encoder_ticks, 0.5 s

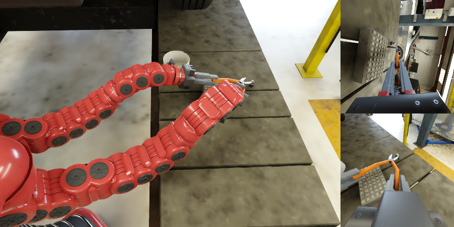R joints 24 28 1 13 27 -30 -17, 842 -350 1154, 76 14 -63, 11 -99 -8, 17. L joints -53 26 19 10 27 -17 -98, 829 -236 1162, 79 -54 -30, 34 -4 94, 11. Torso joints 657. Camera 197 -592 1810, 47 43 -77, 68 -73 1
2316,2368,2055,2198,2350,1701,1854,17,1449,2344,2264,2164,2353,1857,938,11,657

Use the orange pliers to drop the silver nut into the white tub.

2319,2368,2055,2198,2356,1701,1856,0,1452,2340,2264,2167,2360,1859,941,0,657
